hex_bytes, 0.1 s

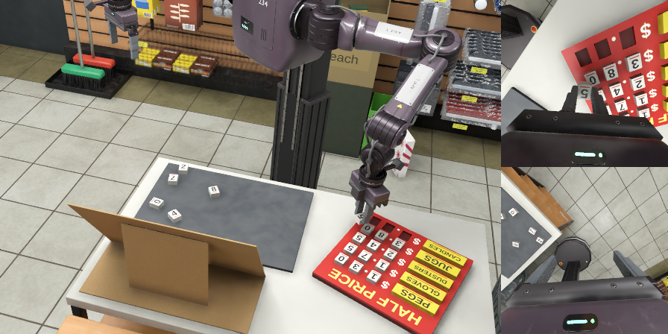R -335 753 1501, 0 100 0, -63 0 77, 110. L 351 1017 1099, 0 100 1, 43 1 -90, 25. Base. Camera 1084, 3 62 78, 100 -5 0

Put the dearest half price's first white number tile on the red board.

8008008008008008000008FC8F98027EE804692DCF800800800
